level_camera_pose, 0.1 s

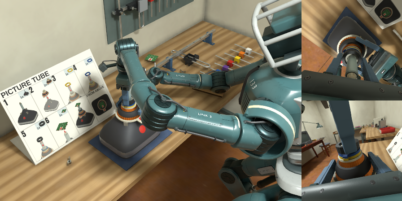R -89 839 991, -46 8 -88, -89 -1 47, 84. L -90 787 990, 0 100 -1, 25 1 97, 49. Base. Camera 1759, -1 63 78, 100 1 0
R478710498454508412411499547084 L477697498500600499525501597049 B500500500

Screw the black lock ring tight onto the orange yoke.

R477711498454509412412499547082 L477697498500600498567502575046
